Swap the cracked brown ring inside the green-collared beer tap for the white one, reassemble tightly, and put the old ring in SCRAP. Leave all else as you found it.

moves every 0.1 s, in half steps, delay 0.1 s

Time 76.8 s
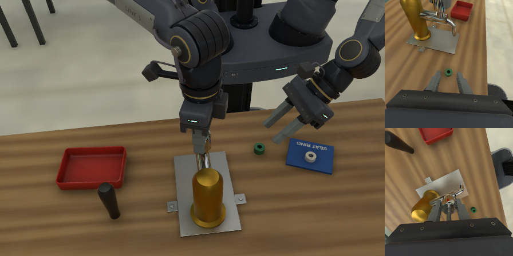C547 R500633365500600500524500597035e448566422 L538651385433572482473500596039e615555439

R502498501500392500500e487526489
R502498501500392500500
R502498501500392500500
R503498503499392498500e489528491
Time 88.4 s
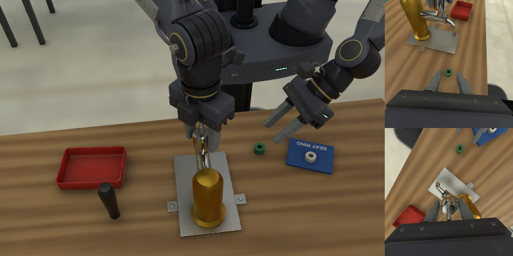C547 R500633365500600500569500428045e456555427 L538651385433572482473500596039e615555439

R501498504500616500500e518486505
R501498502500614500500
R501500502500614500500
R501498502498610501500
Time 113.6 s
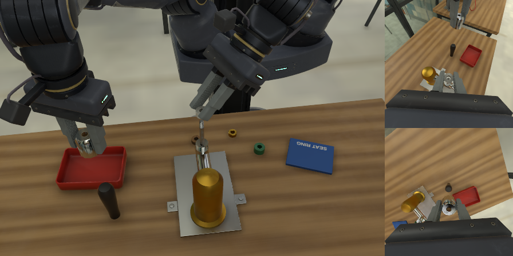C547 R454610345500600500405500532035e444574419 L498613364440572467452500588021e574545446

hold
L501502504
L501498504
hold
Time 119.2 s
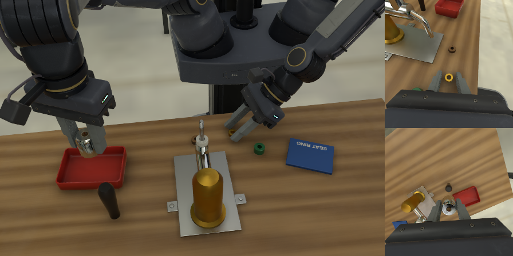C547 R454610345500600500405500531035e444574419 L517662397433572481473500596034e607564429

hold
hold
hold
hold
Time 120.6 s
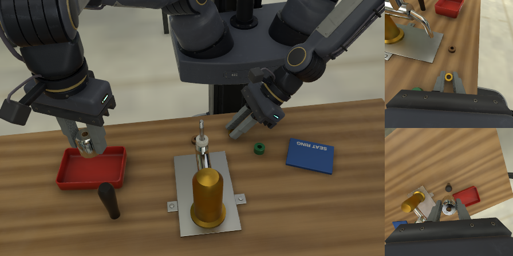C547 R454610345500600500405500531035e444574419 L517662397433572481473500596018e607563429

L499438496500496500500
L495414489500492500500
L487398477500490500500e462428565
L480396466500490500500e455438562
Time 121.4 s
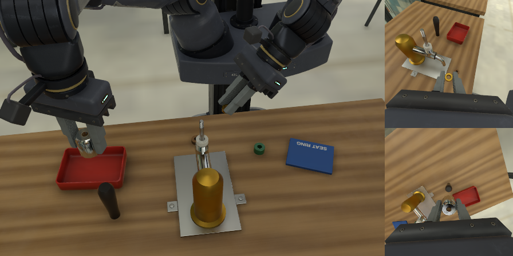C547 R454610345500600500405500532035e444574419 L512633388435572475464500593018e592542448

L464424429500490500500
L462430430500490500500
L467448441498490501500
L472468450498492501500
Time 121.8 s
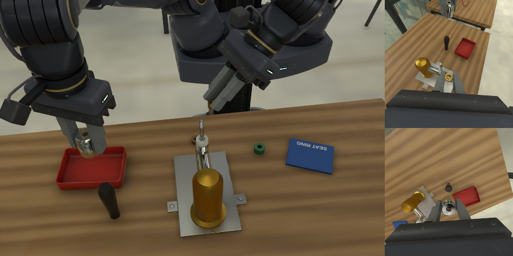C547 R454610345500600500405500531035e444574419 L504616373438572471457500590018e580542450

L483502469
L494526487499498502500
L501530498499498502500
L502522501
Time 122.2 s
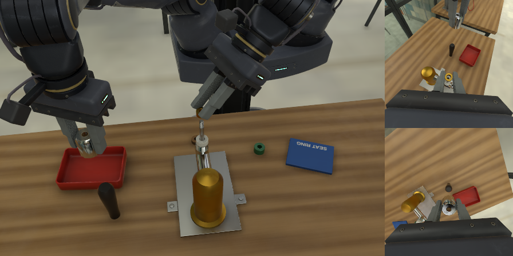C547 R454610345500600500405500532035e444574419 L499612364439572468453500588018e575545446

L501510502
hold
hold
hold
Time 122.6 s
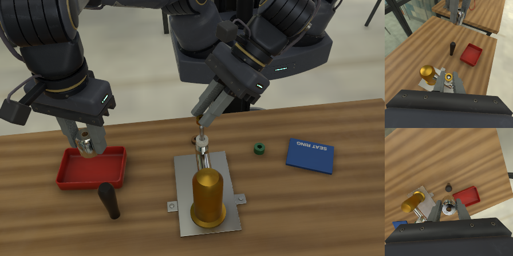C547 R454610345500600500405500532035e444574419 L499616364439572467452500588018e575546445

L503506503
L503514503
L501520504
L501518502
L503512503
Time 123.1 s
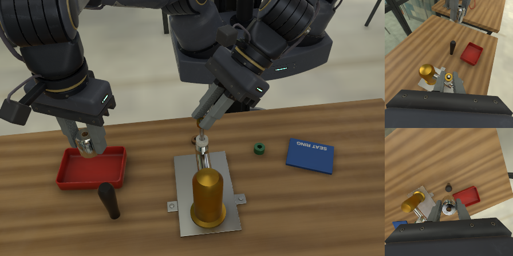C547 R454610345500600500405500532035e444574419 L499619364439572467452500588018e575546444

hold
hold
L502516501
L502532501
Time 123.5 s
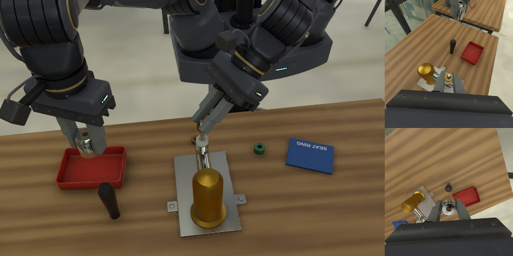C547 R454610345500600500405500532035e444574419 L499621364438571467452500588018e575547444

L501536504
L501526504500500500516
L503516503
L502504501
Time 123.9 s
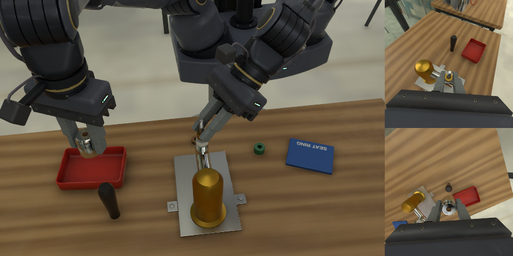C547 R454610345500600500405500531035e444574419 L499627364438572467452500588018e575549441

hold
hold
hold
hold
hold
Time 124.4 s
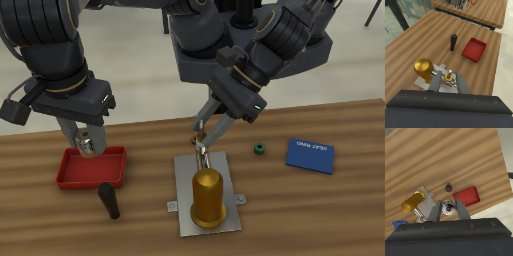C547 R454610345500600500405500531035e444574419 L499628364439572467452500588034e575549441

R515496508500496500500 L523480514
R531494516500490500500 L544462525
R560490529500482500500 L562456535500504500500
R584490539500476500500 L569470541500508500500
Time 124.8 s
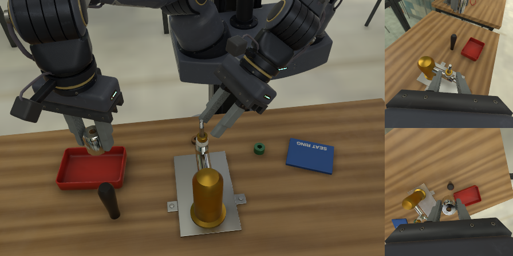C547 R458610346500600500404500527035e444574420 L505623367438571467453500588034e579546444

R595490544500470500500e498488509 L577498545500512500500
R603492548500468500500e503492503 L581524546500512500513
R607494549499466498500 L579548546500512500500
R605498548501468498500 L572560542500512500500
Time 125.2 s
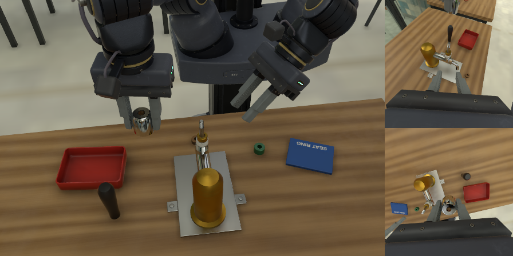C547 R478609355499600499400499506035e443570423 L521625376436571472460500591034e593542449

R598508545502470499500 L565572538502514499500
R590518541500472500500e518506483 L559578533502514499500
R562532528500478500500 L545578529500512500500
R533546516499484498500 L533576522500510500500
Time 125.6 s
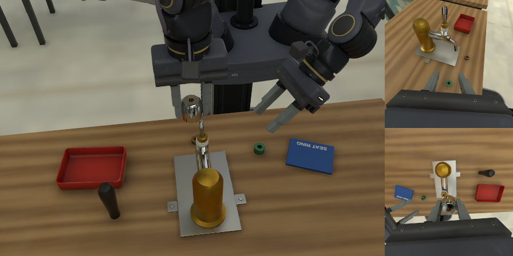C547 R496610363500600500401499487035e446569421 L532638382434572477467500594047e606546446

R510554507 L518558514500508500500
R501554504 L506536507500506500500
R501538502 L501516504
R501522502
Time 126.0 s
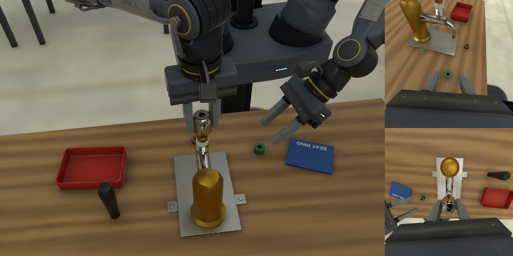C547 R500623365500600500402500480035e445573420 L536651385433571481473500596047e612553440

R501508502
hold
hold
R501506502
R501514502
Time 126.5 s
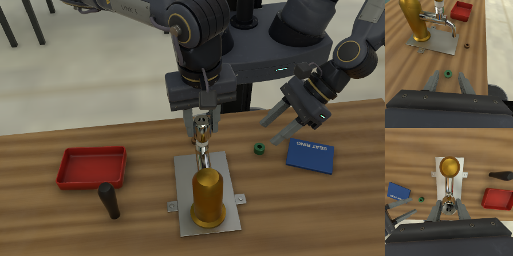C547 R500625365500600500402500480035e444574419 L537651385433572481473500596047e612554439

R501518502e496516493
R501516502
R501510502
hold
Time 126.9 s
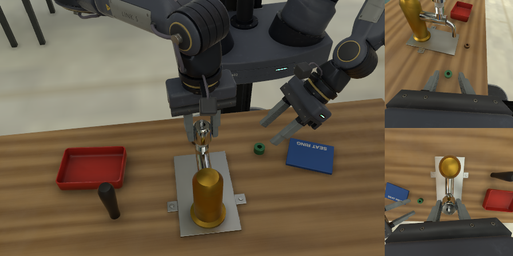C547 R500628365500600500402500480035e443577419 L537651385433572481473500596047e612554439

hold
R501502502
R499500502
R499500504
R497500505
R497498505
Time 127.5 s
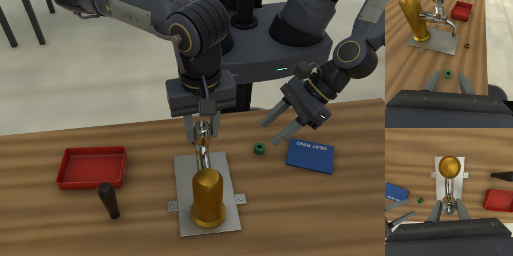C547 R500628365500600500402500480035e443577419 L537651385433572481473500596047e612554439

R499498504
R501500504
R502500501 L501498502
hold
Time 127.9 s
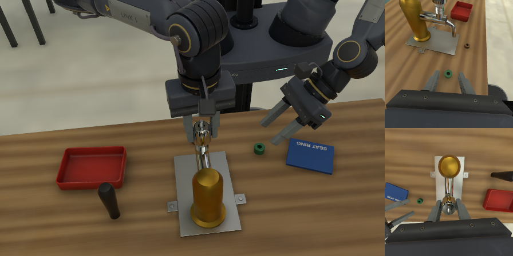C547 R500628365501600499402500480035e443576419 L537651385433572481473500596047e612554439

hold
R501498502
hold
R501500502
R501506502
R501512502
R502516501
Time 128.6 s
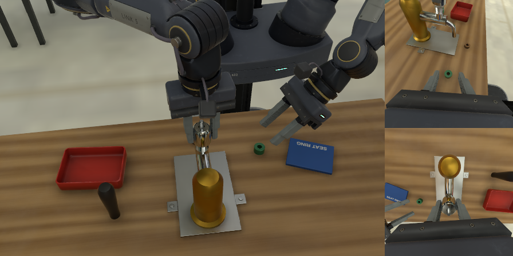C547 R500629365500600500402500480035e443577419 L537651385433572481473500596047e612554439

R502514501
R501508502
R501502504500500500500
hold
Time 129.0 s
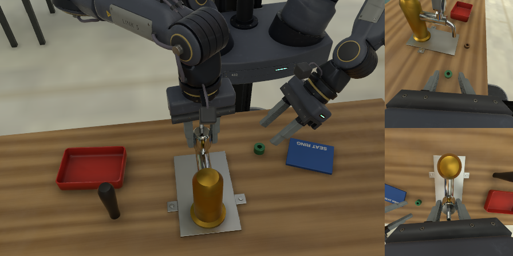C547 R500632364500600500402500480035e443578418 L537651385433572481473500596047e612554439

hold
R503502503500546500500
R503502503500590500500e507486502
R503502503500612500500
R503502503500614500500
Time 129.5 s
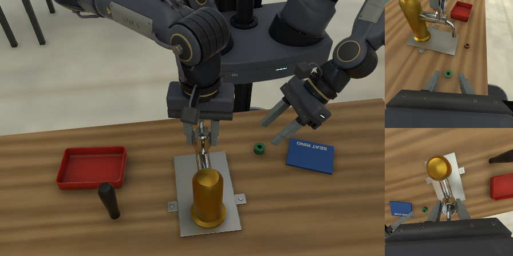C547 R500632364500600500402500520035e443576419 L537651385433572481473500596047e612554439

R503502503500614500500e510480506
R503502503500614500500
R503502503499614498500
R503502503499616498500e512480507
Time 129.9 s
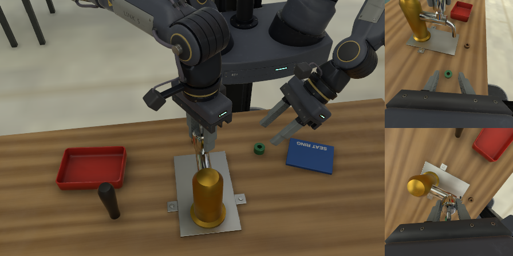C547 R500632365500600500447500585035e445571421 L536651385433572481473500596047e612554439

R502502501499614498500
R504502501499616498500
R504502501499616498500e514478506
R504502501499614498500
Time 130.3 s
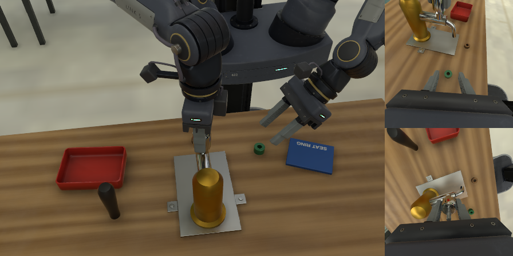C547 R500632365499600500515500599035e448566423 L537651385433572481473500596047e612554439

R504502501499616498500
R504502501499614498500e514482506
R502502501499614498500
R502502501499616498500
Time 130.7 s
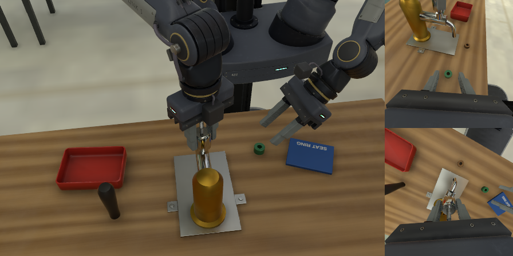C547 R500632365500600500587500549035e451561425 L537651385433572481473500596047e612554439

R502502499500616500500e516482506
R502502499500616500500
R502502499498616501500
R502502499498614501500e516486506
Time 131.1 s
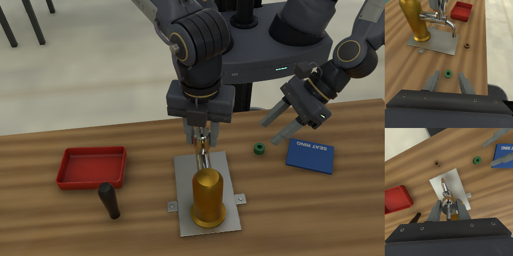C547 R500632365500600500598500479035e455557426 L537651385433572481473500596047e612554439

R502502499498616501500
R502502499500616500500
R502502499500616500500
R500502500498614501500e518486505
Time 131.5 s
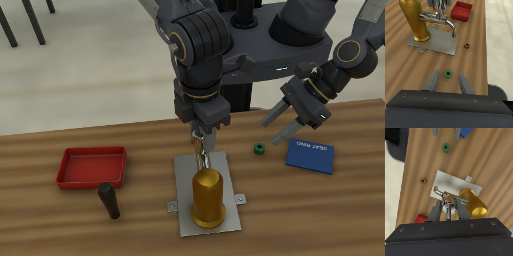C547 R500633365500600500552500415035e458553428 L537651385433572481473500596047e612554439

R501502502500614500500
R501502502500618500500
R501502502500614500500
R501502502500608500510e517492501
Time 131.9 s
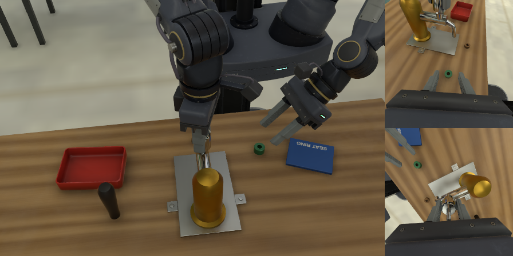C547 R500633365500600500464500407035e462550429 L537651385433572481473500596047e612554439

R501502502500570500500
R501502502500528500500
hold
hold
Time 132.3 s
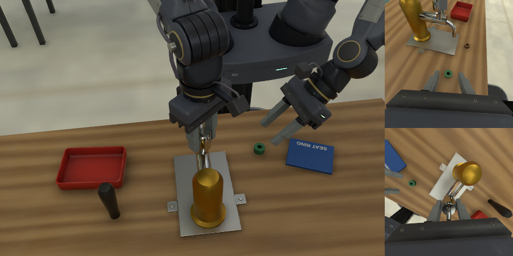C547 R500633365500600500430500428035e465549430 L537651385433572481473500596047e612554439

hold
R501498502500494500500
R501498502500454500500
R501498502500412500500
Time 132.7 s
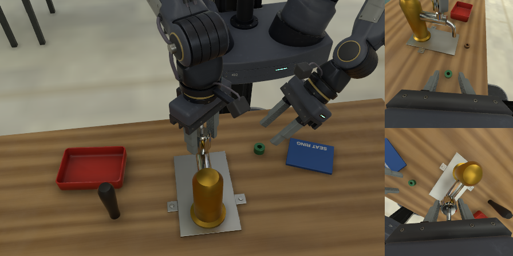C547 R500633365500600500431500427045e465549430 L537651385433572481473500596047e612554439

R501498502498388501500e479516491
R501498502498384501500
R501498502500384500500
R501498502500384500500
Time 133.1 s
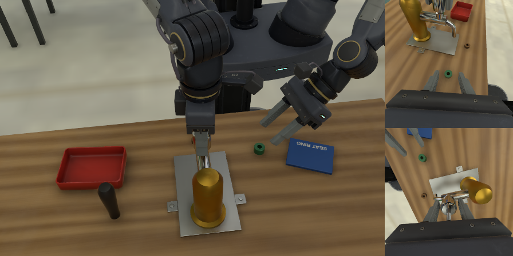C547 R500633365500600500506500400045e461551429 L537651385433572481473500596047e612554439

R501498502500382500500e478520489
R501500504500384500500
R501500502500384500500
R501498502500384500500e482520488
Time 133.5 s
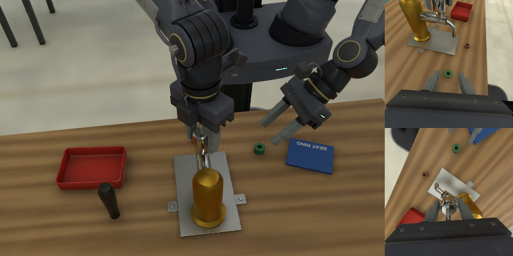C547 R500633365500600500578500438045e457554427 L537651385433572481473500596047e612554439

R501496502498384501500
R501498502498384501500e480524489
R501498502501386502500
R501500502500384500500
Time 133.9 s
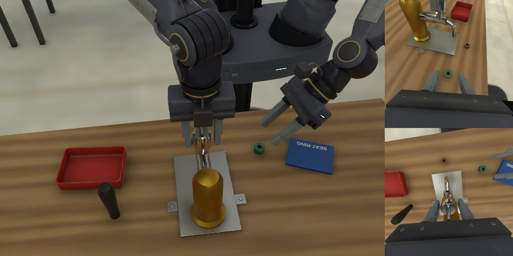C547 R500633365500600500599500517045e453558426 L537651385433572481473500596047e612554439

R501498502500384500500e484524488
R501498504500386500500
R501498502500384500500
R501498502498384501500e484528488
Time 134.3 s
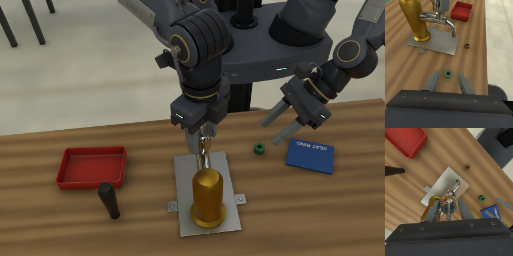C547 R500633365500600500555500584045e450563424 L537651385433572481473500596047e612554439

R501498502498382501500
R501500502500382500500
R501498502500382500500e490526488
R501498502498384501500
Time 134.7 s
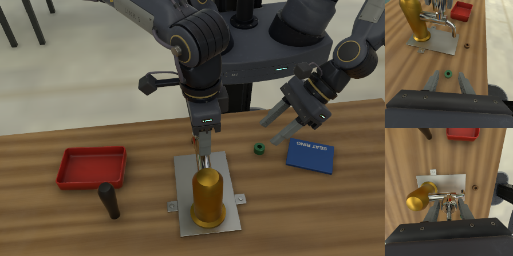C547 R500633365500600500484500599045e447568422 L537651385433572481473500596047e612554439

R501498504498382501500e489530489
R501498504500382500500
R501500502500384500500
R501498502498382501500e492528488
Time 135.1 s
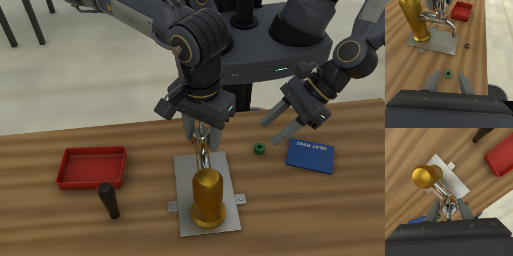C547 R500633365500600500417500555045e444573420 L537651385433572481473500596047e612554439

R501498502498384501500
R501498502500392500500
R501498502500430500500
R501498502500472500500
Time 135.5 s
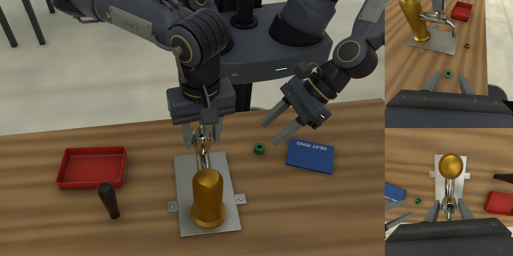C547 R500633365500600500405500469045e443578418 L537651385433572481473500596047e612554439

hold
R502498501500500500480
hold
hold
hold
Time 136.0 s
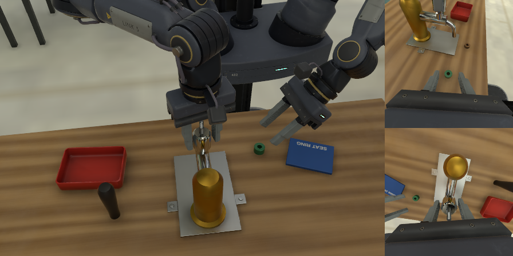C547 R500633364500600500406500465045e443579418 L537651385433572481473500596047e612554439

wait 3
R501498504
hold
hold
R501498504500546500500e502498499
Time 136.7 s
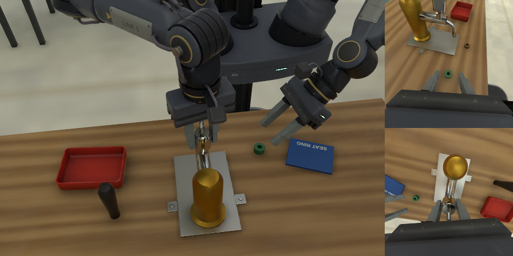C547 R500633364500600500406500465035e443579418 L537651385433572481473500596047e612554439

R501500504500592500500
R501500504500616500500e508480506
R501500504500618500500
R503500503500618500500e510478506
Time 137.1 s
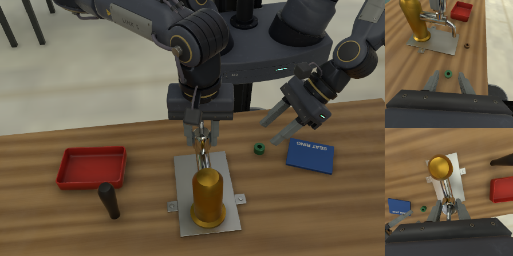C547 R500633364500600500401500515035e443576419 L537651385433572481473500596047e612554439

R503500503500618500500
R503500503500620500500
R503500503500618500500e512478507
R503500503500618500500
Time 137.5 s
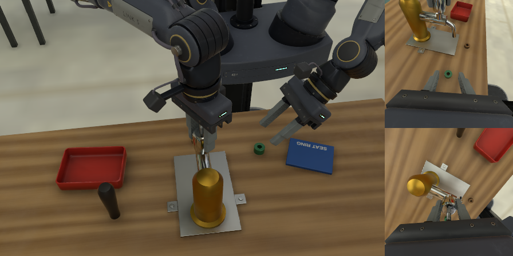C547 R500633365500600500445500584035e445570421 L536651385433572481473500596047e612554439

R503500503500620500500
R503500503500620500500e516478506
R503500503500618500500
R504500501499616498500
